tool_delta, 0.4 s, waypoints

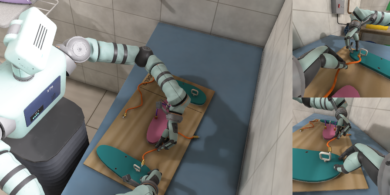R 27 1036 467, -34 84 43, 79 0 62, 10, tips 13 23 104, 13 55 105, 5 37 62. L 75 1016 574, -64 69 -34, -45 2 89, 0, tips 13 -33 106, 14 -47 106, 6 -38 53. Base. Camera 1874, 2 78 63, 100 -3 0

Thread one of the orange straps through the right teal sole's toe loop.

R498500504500500500501t494499500i500501500m500500500 L502500500497502504500t502477492i503522491m500500500
